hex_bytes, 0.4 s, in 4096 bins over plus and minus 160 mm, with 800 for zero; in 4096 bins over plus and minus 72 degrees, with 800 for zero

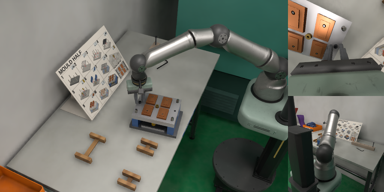R -23 1012 958, 0 100 0, -98 0 -18, 21. Base. Camera 1991, 0 72 70, 100 0 0

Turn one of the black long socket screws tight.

7FC7FE8008027FA2F2D02800800800
